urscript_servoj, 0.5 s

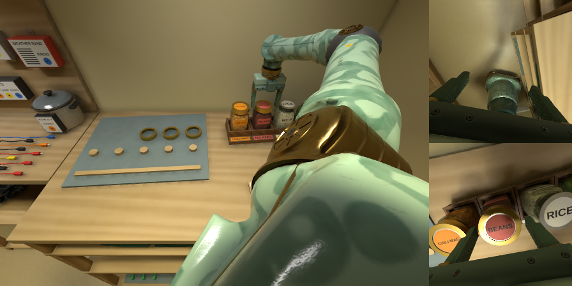R joints 35 98 -57 61 134 -86 44, 249 -746 152, -2 0 -100, -83 -55 1, 86. L joints 62 -23 21 65 40 -163 65, 570 149 186, -3 0 -100, 0 -100 0, 110. Torso joints 401. Base. Head -59 45. Camera 87 -71 581, 36 -61 -70, -86 -51 0
servoj([0.6078, 1.7021, -0.9885, 1.0562, 2.3315, -1.4951, 0.7612]) # right
rq_move(56) # right
servoj([1.0818, -0.4074, 0.3595, 1.1323, 0.6926, -2.8500, 1.1428]) # left
rq_move(0) # left
set_torso([0.401])
set_base([0.000, 0.000, 0.0000])
set_head([-1.0350, 0.7794])

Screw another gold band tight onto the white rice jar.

servoj([0.6421, 1.6970, -0.8922, 1.1391, 2.2725, -1.6010, 0.6669]) # right
rq_move(49) # right
servoj([1.0815, -0.4080, 0.3601, 1.1334, 0.6924, -2.8510, 1.1428]) # left
set_base([0.000, 0.000, 0.0002])
